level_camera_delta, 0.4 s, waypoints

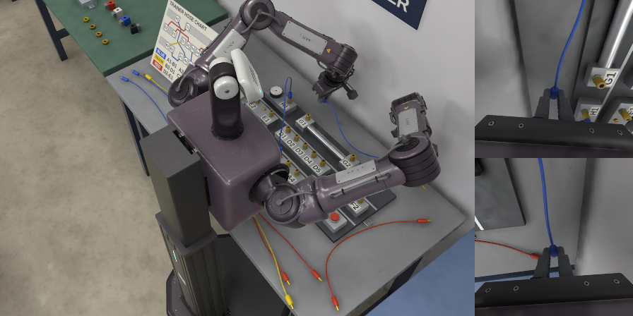R 507 1250 821, 24 95 -22, 81 -7 59, 12. L 252 1253 1175, -14 96 23, -84 1 -55, 12. Base. Camera 1333, -3 80 59, 100 4 0

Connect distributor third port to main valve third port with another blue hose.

R437451525543511524488 L473404477459499473488 B500500500
